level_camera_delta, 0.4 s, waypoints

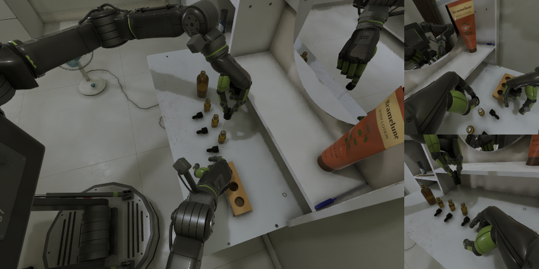R 30 539 226, -31 74 59, 89 0 46, 17, tips 15 24 124, 15 69 125, 6 43 74, -10 40 66, -22 39 60. L 90 418 332, -7 93 -36, -97 3 25, 0, tips 16 -40 123, 17 -55 125, 6 -44 69, -10 -40 61, -21 -40 55. Base. Camera 594, 4 86 51, 100 -4 0

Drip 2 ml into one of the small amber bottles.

Rt500500500i500500500m500500500r500500500l500500500 L498480506501501500500t500497499i500504498m500500496r500499497l500499497 B500500500
